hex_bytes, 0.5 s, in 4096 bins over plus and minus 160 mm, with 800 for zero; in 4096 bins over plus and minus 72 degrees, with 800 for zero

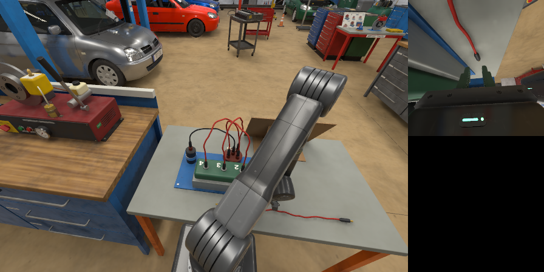R 136 737 398, -68 71 20, -28 0 -96, 28. Base. Camera 802, 0 67 75, 100 0 0

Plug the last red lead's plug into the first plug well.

7DC839AAA7E08087E0BFD800800800
